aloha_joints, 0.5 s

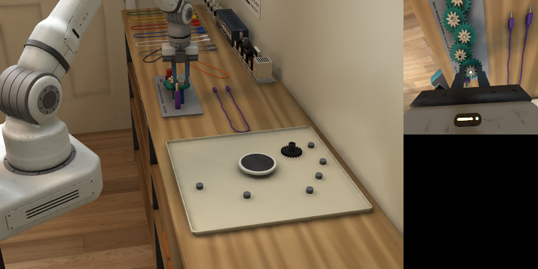R joints -20 48 85 0 47 146, 643 215 90, 0 1 -100, 81 -59 0, 27. Torso joints 580. Base. Camera -367 -1116 837, 55 67 -49, 77 -64 -1
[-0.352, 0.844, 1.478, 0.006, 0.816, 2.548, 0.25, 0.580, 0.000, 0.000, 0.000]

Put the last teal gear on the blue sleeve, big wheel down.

[-0.352, 0.856, 1.478, 0.006, 0.802, 2.548, 0.17, 0.580, 0.000, 0.000, 0.000]
